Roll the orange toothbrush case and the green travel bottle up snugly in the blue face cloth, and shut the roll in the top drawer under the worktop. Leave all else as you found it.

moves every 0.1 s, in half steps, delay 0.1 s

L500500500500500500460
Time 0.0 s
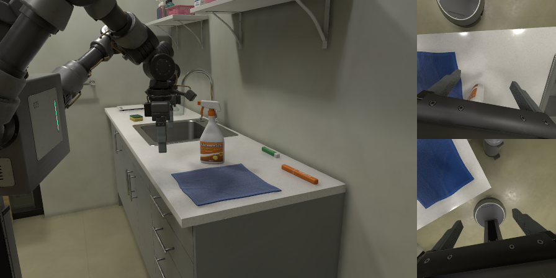C515 R468564479500600500511500401110e434461431 L461574595500600500489500599110e405486615

L478492513500500500460
L444478536501502497460
L415468550499504494500e395492540
L403468552498506492460e380486532
L401470544498510492460e374486524
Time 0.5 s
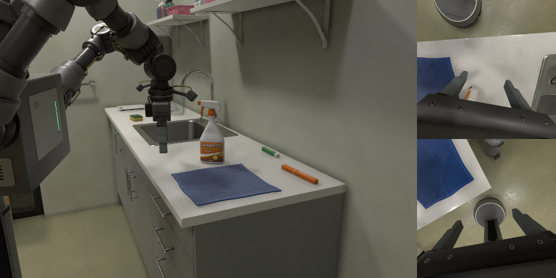C515 R468564479500600500511500401110e435461431 L446569604504600499492501600067e386485623

L403474534497514490473e366504523
L414480524496518487500e366518521
L427486514496520482500e375538521
L437488508497522479500e384546517
L445490507495522476500e387548506
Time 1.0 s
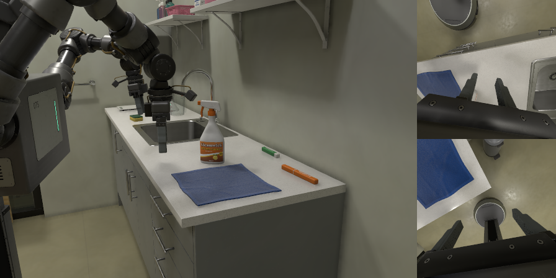C515 R468564479500600500511500401110e435461431 L427564610516599495506504600040e359489628

L461492501493520472500e388542494
L474494497490518467500e389538483
L479494494490518465500e391530473
L495500489482518458500e399550476
L516512479473518449500e413580487
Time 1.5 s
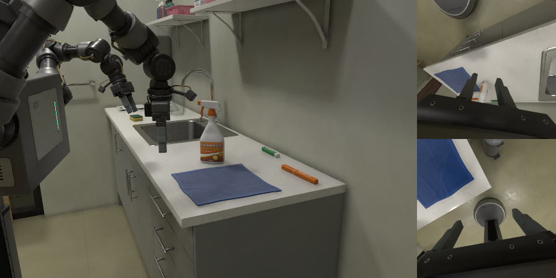C515 R468564479500600500511500401110e435461431 L419563609545587479528509596040e324503625

L546522462467520450500
L570526443466526459500
L582526431474530475500
L580524423486534494500
L571526417503538510500
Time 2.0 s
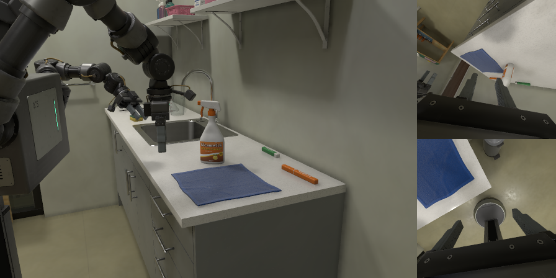C515 R468563480500600500511500401110e435461431 L433568597560562449551519584040e324519630

L559528416519542520500
L539528434534538528500
L521526456545534534500e712570515
Re503500501 L510516480543524528500e668516494
L502504495534514519500e599466488
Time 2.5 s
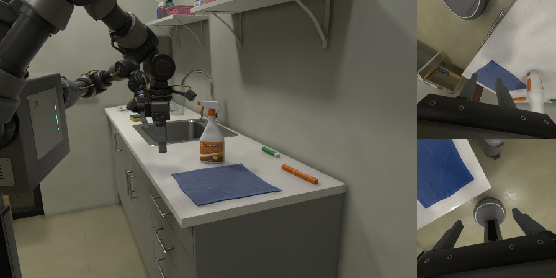C515 R468564480500600500511500401110e435461431 L445576580524585454574515566040e377535640

L494500501524508513500e545446492
L493498504520506510500e531444491
L495500504518506509500e530446488
L498500505518506509500e529448486
L500502504518506509500e528448484
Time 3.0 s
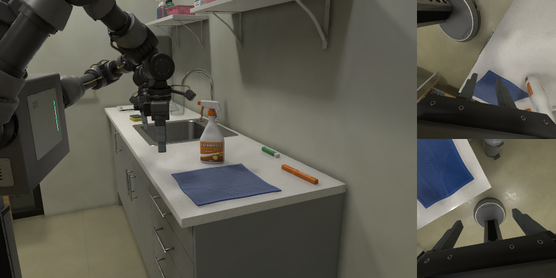C515 R468563479500600500511500401110e435461431 L444576581513594470577509564040e386521637

L498498505528508511500e542428473
L495490513542510517500e563390451
L494486519547510519500e567380436
L495490513530506512500e539426457
hold
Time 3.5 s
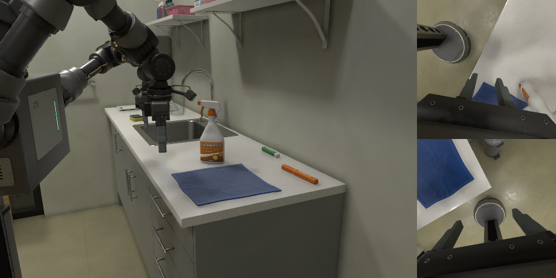C515 R468564479500600500511500401110e435461431 L443574584500600499581500559040e399499626

hold
L498502505500500500500
B500500499
B500500491
L500498496 B500500478
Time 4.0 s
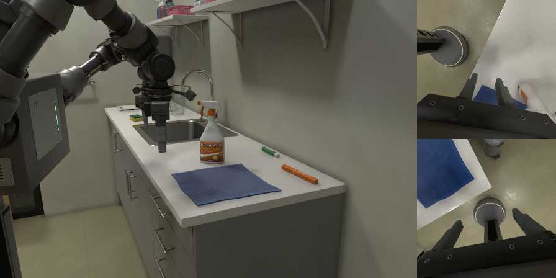C515 R468564479500600500510500401110e434461430 L444574584500600500581500558040e400498625

R500500496 L500498496 B500500463
L503500496 B500500451
R500500496 L503500496 B500500441
B500500433
B500500428
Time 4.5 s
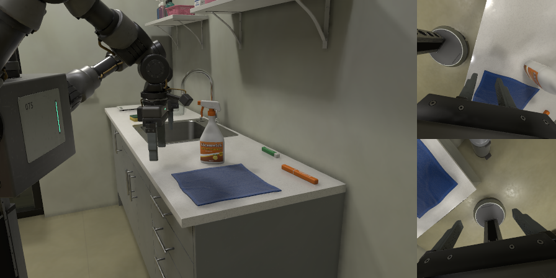C515 R466564460500600500494500400110e427461419 L460574568500600500590500545040e420498617

B500500425
L499498498 B500500426
B500500428
B500500433
B500500441
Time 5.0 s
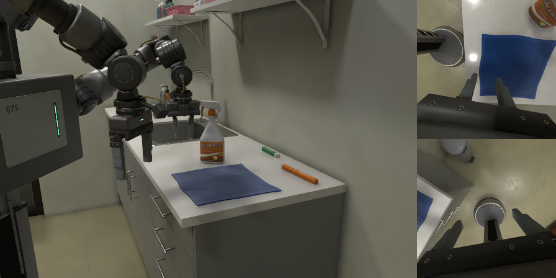C515 R457564430500600500467500406110e408461401 L480574535500600500598500518040e455498594

B500500451
L499500503 B500500463
B500500476
R502498504 L498502505 B501500489
B506500498
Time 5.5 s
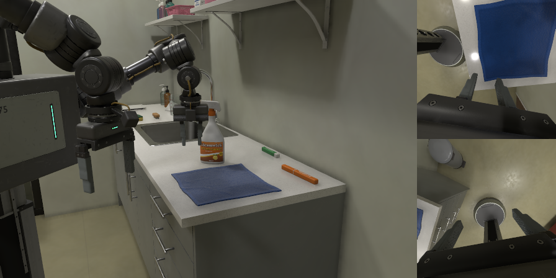C515 R448564415500600500453500411110e394461393 L486574516500600500600500504040e473498575

R502500504 B518500501
B532500501
B544500500
B553500500
B559500499
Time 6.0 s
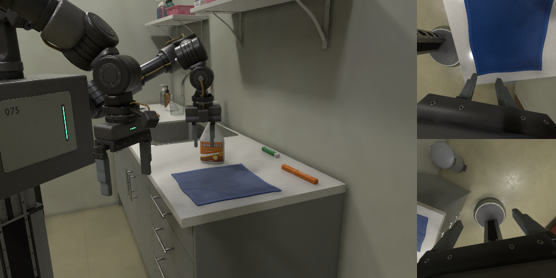C515 R461563409500600500453500411110e405461388 L499574509500600500600500504040e484499570

B563500499
B562500500
B557500500
L498498501 B551500500
B540500500
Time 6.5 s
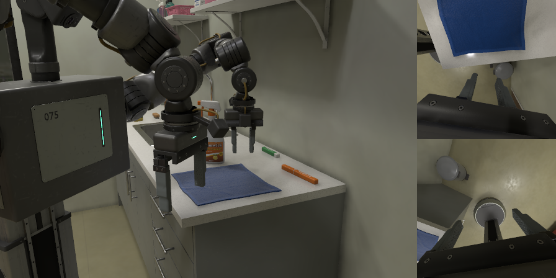C515 R493564392500600500453500412110e438461370 L531574493500600500600500504040e517499552

B528500500
B515500500
B504500504
B499500517
B499500535
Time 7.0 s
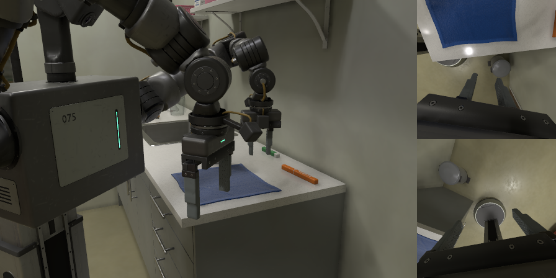C515 R500564389500600500454500411110e445461367 L537574490500600500600500505040e524498548

L500500504 B500500551
B500500561
R504500505 L503502505 B500500566
B500500568
B500500565
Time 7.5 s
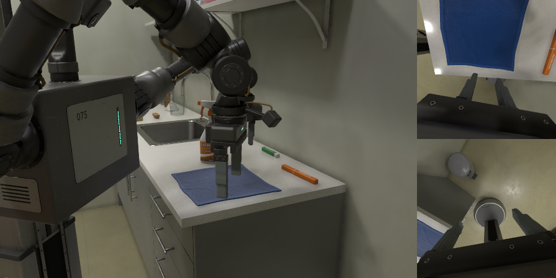C515 R511564411500600500473500404110e460461376 L526574518500600500597500525040e504499569

B500500556
B500500543
L502500495 B500500528
R500502496 L502500495
L502500495
